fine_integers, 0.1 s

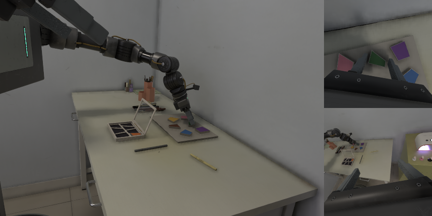R 502 -362 417, 57 60 -56, 73 -69 -1, 110. L 737 358 38, 48 2 -88, 3 -100 0, 59. Camera 652 -715 420, -5 95 -30, 100 7 6
50199,-36231,41666,-22866,-9773,-12067,11000,73687,35825,3816,-30317,-462,-7778,5898

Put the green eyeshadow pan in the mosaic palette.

50185,-36240,41671,-22881,-9749,-12078,11000,73664,35760,3263,-30311,-460,-7787,5898
